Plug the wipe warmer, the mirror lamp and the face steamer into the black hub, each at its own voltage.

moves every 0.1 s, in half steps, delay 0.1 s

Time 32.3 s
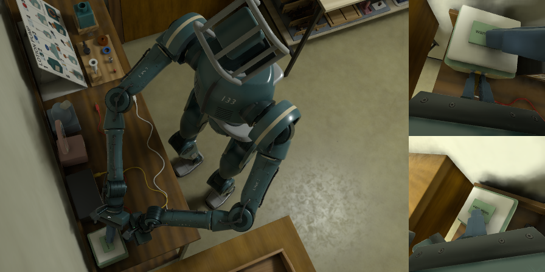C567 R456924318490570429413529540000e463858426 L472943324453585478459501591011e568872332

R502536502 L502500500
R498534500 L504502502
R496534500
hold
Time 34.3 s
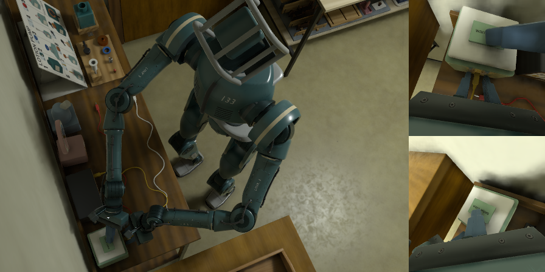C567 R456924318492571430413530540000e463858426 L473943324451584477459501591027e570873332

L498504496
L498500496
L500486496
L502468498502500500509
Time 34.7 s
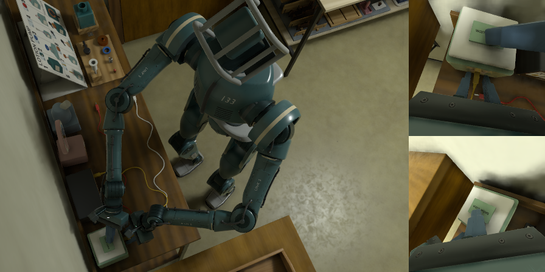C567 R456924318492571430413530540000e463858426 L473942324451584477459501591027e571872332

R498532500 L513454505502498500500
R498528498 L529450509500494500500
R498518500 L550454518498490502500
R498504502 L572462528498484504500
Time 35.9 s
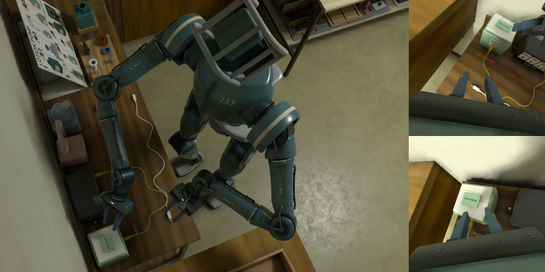C567 R457918333476576439424525561036e453853435 L513918342454579459433499574036e602868326

R499504566508536501500 L507500505500498500500
R499502564510534501500
R501502566510534503500 L500502500
R503502566510534503500
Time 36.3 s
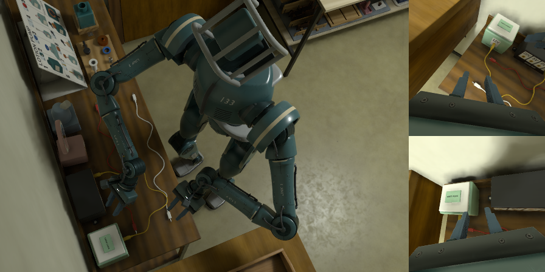C567 R457918347461579452443519580036e451854439 L515918343454579458432500573036e604869327

R503502566508534503500
R504500568508534503500
R504500568510534503500
R504500568510534501500e498500502
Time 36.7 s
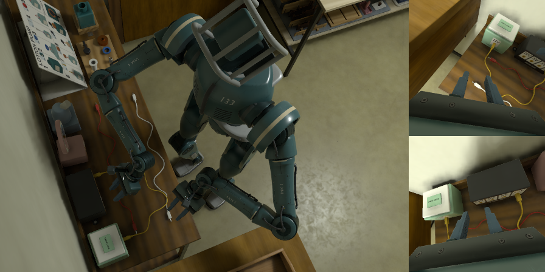C567 R458918364448580471467512594036e450855442 L515918343455579458432500573036e604869327

R504502568510534501500
R504500568510536503500
R505500566510534503500
R505500566508534503500
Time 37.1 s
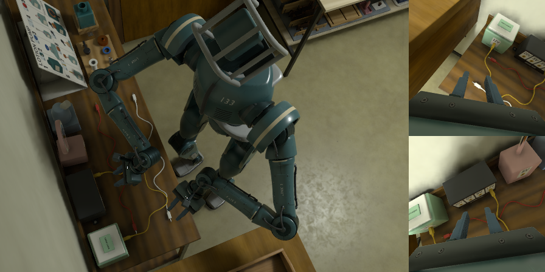C567 R459918376443581488489506599036e450856443 L515918343455579458432500573036e604869327

R504500556506528503500
R504500538506518501500
R502500522504510500500
hold
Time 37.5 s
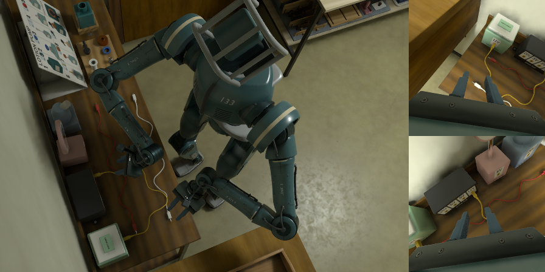C567 R460918387441581502506502600036e450858444 L515918343455579458432500573036e604869327

hold
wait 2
B500499499
B499496493
B498490483
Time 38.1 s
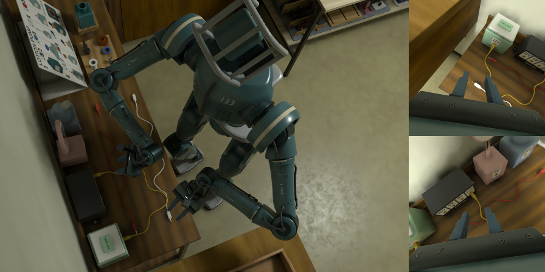C567 R460918387441581503507501600036e449858445 L515918343455579458432500573036e604869327

B498482472
B497475462
B495470454
B494468449
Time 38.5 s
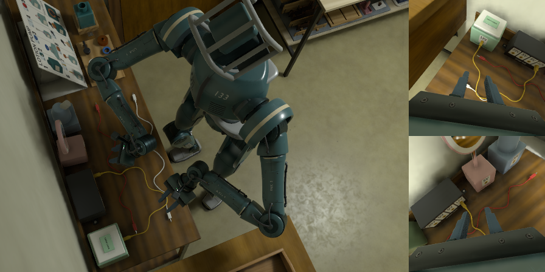C567 R452918401441581508515501599036e446858459 L504918352451579462438499578036e591869330

B495467448
B495467448
B495469451
B495473456
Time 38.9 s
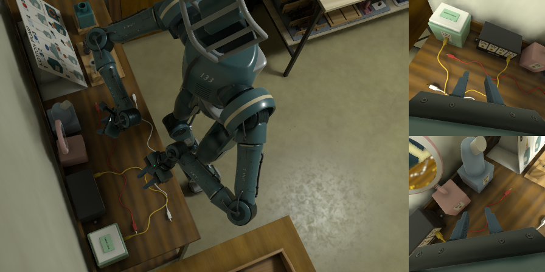C567 R439918431443581516530501595036e442858489 L482918375446579470451500587036e566869339

B496478464
B498484475
B499491486
hold
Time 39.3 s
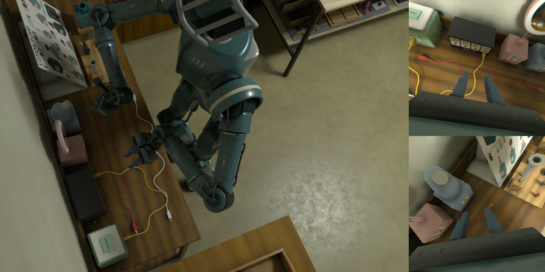C567 R432918454445581523540502591036e442858512 L469918393443579476461500592036e547869348

hold
hold
hold
hold
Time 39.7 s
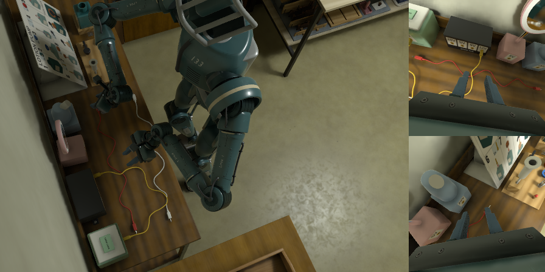C567 R433918454445581523541501591036e442858512 L469918393443579476461500592036e548869348

hold
hold
R500504498500506500500 L501502492500494500500
R500508498500512500500 L502504482500488500500
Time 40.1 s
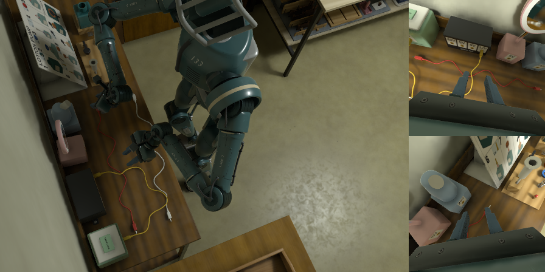C567 R432918454446581524542502591036e443859511 L469918393443579475460500592036e548869348

R501514494500522500500 L502506468502478500500
R503520492500530498500 L505508457502470500500
R503526494500536498500e512512464 L507510451502464498500
R502526496500536500500e508500463 L506510449502464498500
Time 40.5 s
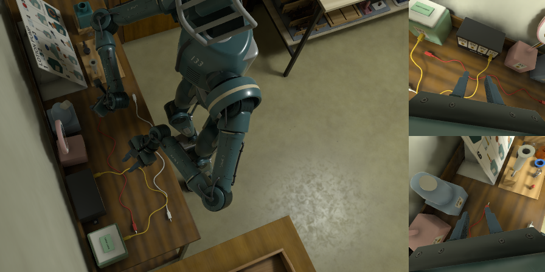C567 R433921453451581532557501582036e444861507 L470919386448579467445499584036e548869348

R502526496500536500500e508496463 L507512451502464500500
R503526494500536498500e510500463 L509514451502462500500
R503526494500538498500e513506470 L509514451502462500500
R504526496500538500500 L509516451502462498500
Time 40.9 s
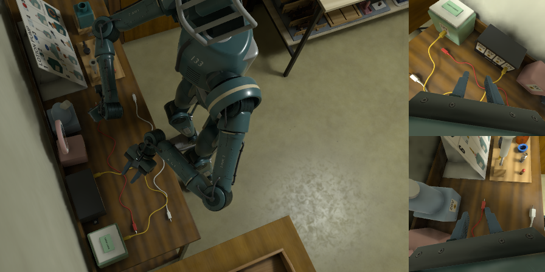C567 R433927452463581545577500564036e446861500 L472922375460580455424498565036e549870349

R504528496500536500500 L507516453500464498500
R506528495500534498500 L507516455502464500500
R504526496498528498500 L509516453502464500500
R502524498498520500500 L509518453502464498500
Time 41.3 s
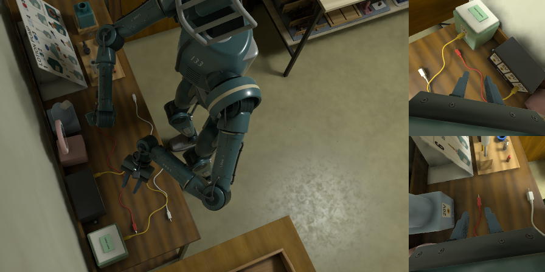C567 R434933451477582553591499541036e450865494 L474925365474581447409498542036e548872350

R500516498500510500500 L509518455502464498500
R500510500 L509518455502462500500
L509518455500464500500
L509520457500464500500
